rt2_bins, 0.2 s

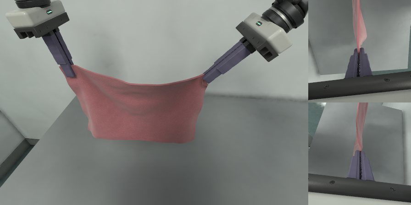R 518 -148 527, 8 60 -79, 100 -8 5, 3. L 551 245 524, 4 -9 -100, -100 8 -5, 3. Base. Head 0 40. Camera 155 0 740, 76 0 -64, 0 -100 0

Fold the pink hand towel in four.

0 138 138 121 134 124 127 254 141 142 119 131 124 127 255 128 128 128 128 128
